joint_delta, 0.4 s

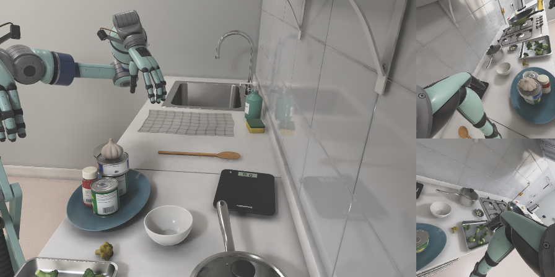R joints 113 9 -85 99 -104 95 -92, 499 73 299, 0 0 -100, 100 0 0, 96, tips 15 -12 123, 21 106 124, 4 106 125, -13 107 122. L joints -10 75 51 126 84 -98 25, 382 452 265, -1 -1 -100, -100 -1 1, 96, tips 15 12 123, 21 -106 124, 4 -106 125, -13 -107 122. Torso joints 400. Camera 1213 -61 555, -67 63 -40, 67 74 4

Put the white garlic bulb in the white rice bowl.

L590495392511481503539500 T501
